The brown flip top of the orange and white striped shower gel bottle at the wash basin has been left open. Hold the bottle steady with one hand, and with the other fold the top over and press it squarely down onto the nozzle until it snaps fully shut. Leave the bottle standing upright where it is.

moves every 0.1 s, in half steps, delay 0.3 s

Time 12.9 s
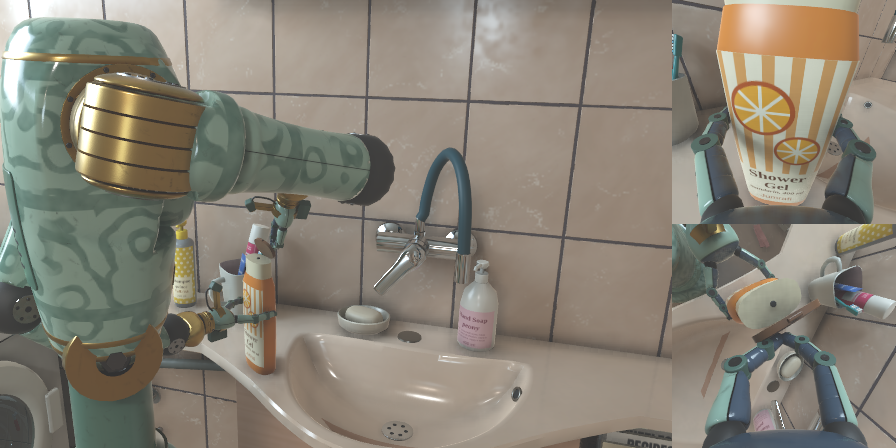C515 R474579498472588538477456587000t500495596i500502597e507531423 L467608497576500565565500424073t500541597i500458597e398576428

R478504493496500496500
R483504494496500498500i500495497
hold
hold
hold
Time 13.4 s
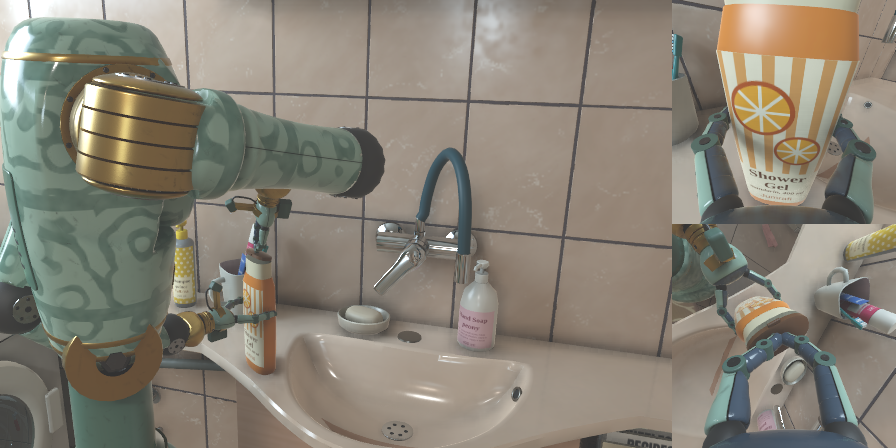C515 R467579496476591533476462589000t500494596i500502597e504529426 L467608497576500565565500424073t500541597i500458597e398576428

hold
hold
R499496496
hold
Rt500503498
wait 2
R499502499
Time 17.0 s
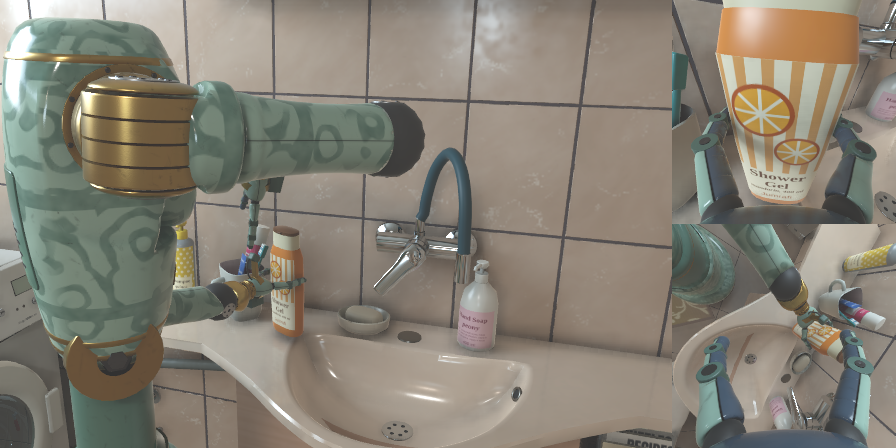C515 R466564480476591533476462589083t500450596i500550597e515520416 L478605530563500578578500437073t500541597i500458597e416584448

L507510526
L504510510
L501508501
L500504497
hold
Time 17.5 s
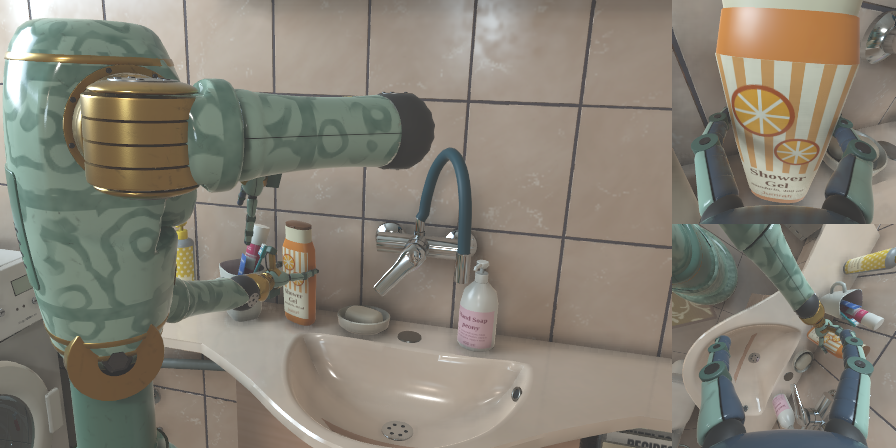C515 R466562476476591532476462589083t500451597i500550597e516518414 L483607545557500582582500443073t500541597i500458597e428583459

hold
L499496499500500500500
hold
hold
L499498496
L500496497
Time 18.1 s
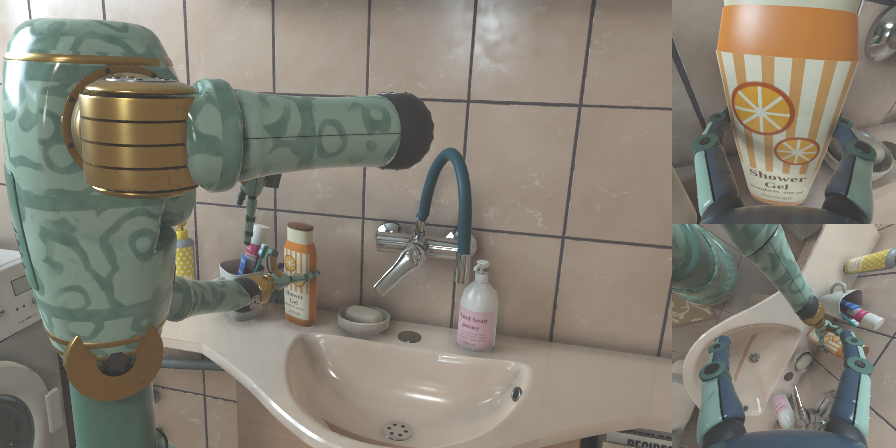C515 R466562476476591532476462589083t500451597i500550597e516518414 L483608545557500582582500443073t500541597i500458597e428583460

L499496499
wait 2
Lt500471498i500545493
Lt500487501i500521501
Lt500501500i500499500
Lt500502500i500497500
Lt500504500i500495500
L499498496t500507499i500495500
hold
Lt500503500
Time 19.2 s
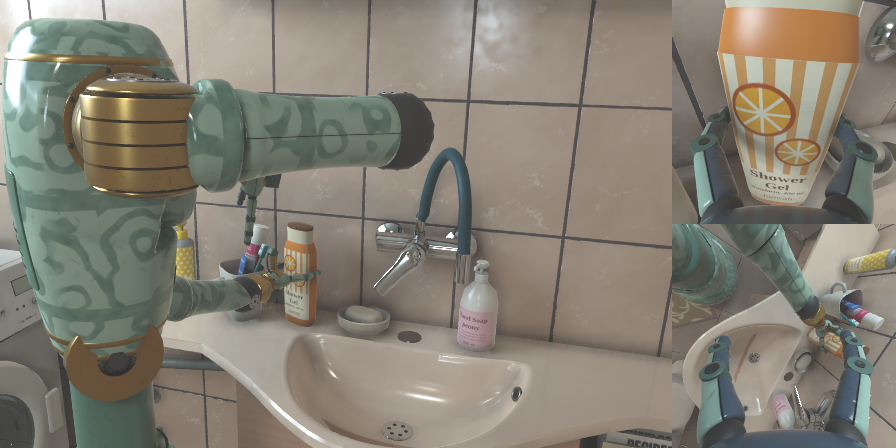C515 R465562476476591532476462589083t500451597i500550597e516518414 L483608545557500582582500443079t500544596i500455597e428583460

hold
L493500490
L486504475
L479502465
L476498462
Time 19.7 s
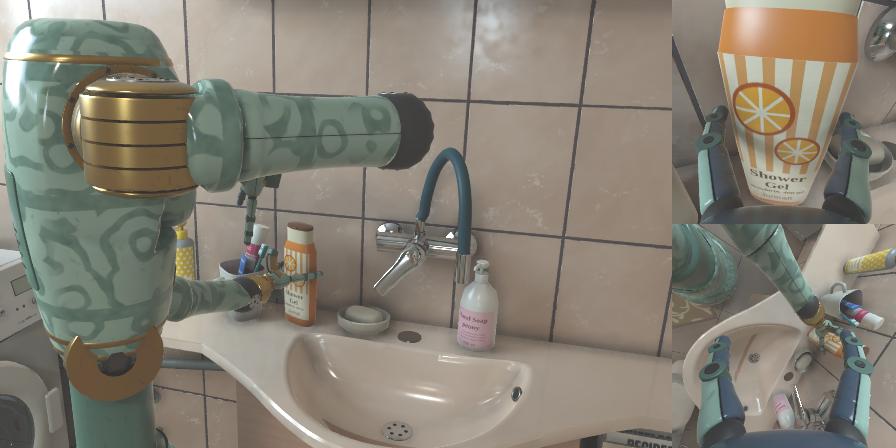C515 R466562476476591532476462589083t500451597i500550597e516518414 L483608545557500582582500443083t500550596i500451597e428583460

L472496458
L468494453
L464488449
L463484444
L472488458500498500500
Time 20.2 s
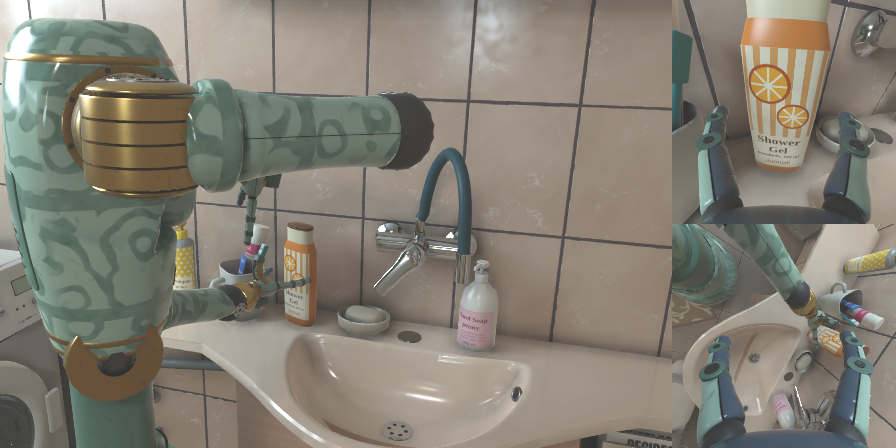C515 R466562476476591532476462589083t500451597i500550597e516518414 L477608535557500582582500443083t500550596i500451597e422584451

L488494481
hold
hold
hold
hold
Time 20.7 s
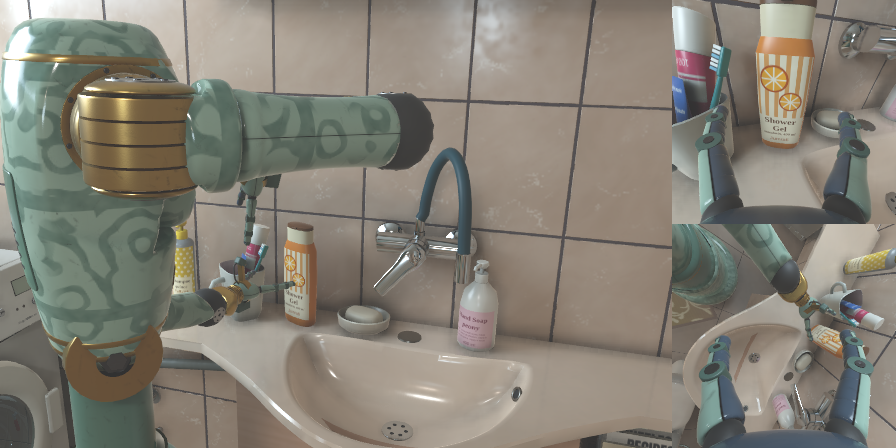C515 R466562476476591533476462589083t500451597i500550597e516518414 L470606526557500582582500443083t500550596i500451597e415583440

hold
hold
hold
hold
hold
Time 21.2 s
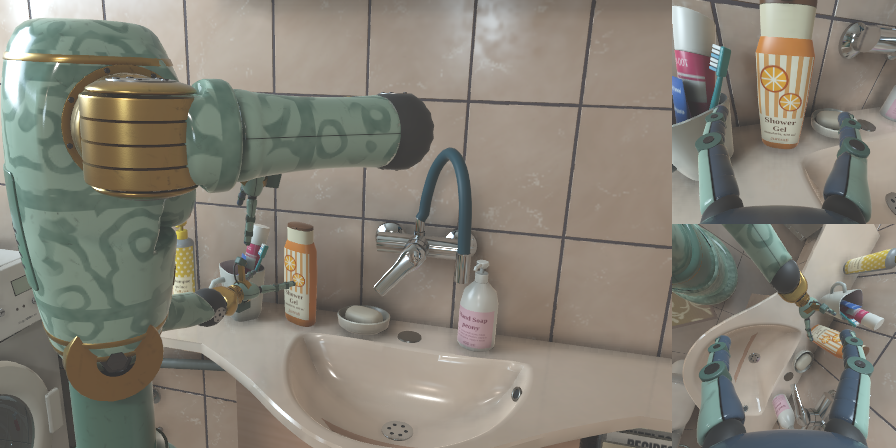C515 R466562476476591533476462589083t500451597i500550597e516518414 L470606526557500582582500443083t500550596i500451597e415583440

hold
hold
hold
hold
hold
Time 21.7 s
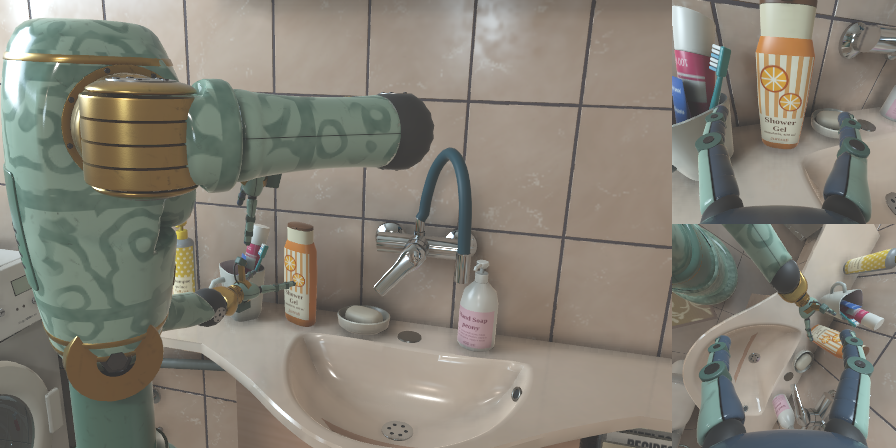C515 R466562476476591533476462589083t500451597i500550597e516518414 L470606526557500582582500443083t500550596i500451597e415583440

done
